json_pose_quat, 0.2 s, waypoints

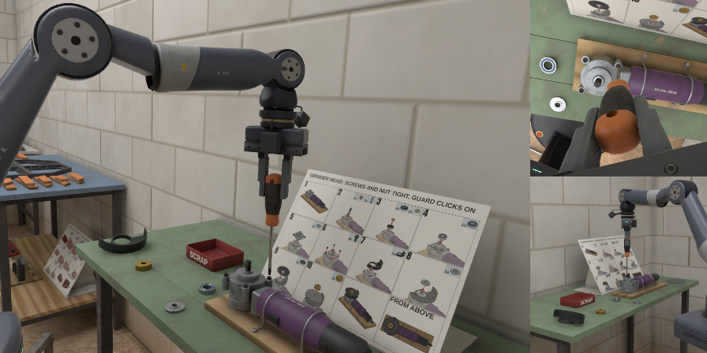R 610 83 254, 1 0 -100, 79 -62 1, 31. Camera 348 -617 411, 32 93 -17, 95 -32 6
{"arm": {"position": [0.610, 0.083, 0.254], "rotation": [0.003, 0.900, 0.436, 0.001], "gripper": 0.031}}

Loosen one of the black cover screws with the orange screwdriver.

{"arm": {"position": [0.609, 0.083, 0.248], "rotation": [0.003, 0.896, 0.445, 0.001], "gripper": 0.000}}
